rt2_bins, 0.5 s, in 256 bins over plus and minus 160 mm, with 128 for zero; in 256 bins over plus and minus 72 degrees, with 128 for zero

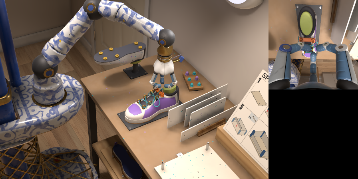R 509 -259 162, 1 0 -100, -42 -91 -1, 17, tips 0 -16 133, 14 8 132, -14 9 133. Base. Camera -218 -1453 1313, 34 69 -65, 90 -43 2

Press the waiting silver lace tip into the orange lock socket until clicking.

0 116 159 169 127 128 162 136 128 109 138 144 137 138 113 137 137 128 128 128
